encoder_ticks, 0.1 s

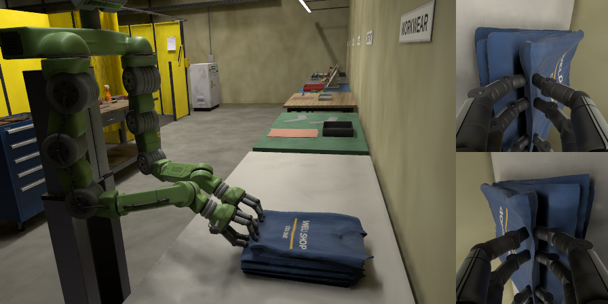R joints -17 -18 16 98 153 49 7, 561 -96 891, 82 8 -56, -56 0 -83, 2, tips 17 -9 145, 18 9 144, -18 9 146, -18 -8 147. L joints -29 -10 9 98 139 55 21, 561 26 890, 82 -8 -56, 57 0 82, 2, tips 19 6 145, 18 -12 145, -18 -8 147, -18 9 147. Torso joints 779. Base. Camera 751 -1034 1448, -25 93 -28, 97 25 -5
1857,1845,2226,3168,3791,2602,2133,2,17,-9,145,18,9,144,-18,9,146,-18,-8,147,1718,1938,2149,3163,3625,2673,2289,2,19,6,145,18,-12,145,-18,-8,147,-18,9,147,779,0,0,2048

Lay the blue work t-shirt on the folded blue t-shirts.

1854,1833,2219,3172,3789,2588,2149,0,18,12,133,18,-21,127,-18,-25,125,-18,26,124,1711,1927,2142,3166,3616,2663,2308,0,18,-15,133,18,18,128,-18,29,123,-18,-28,123,779,0,0,2048
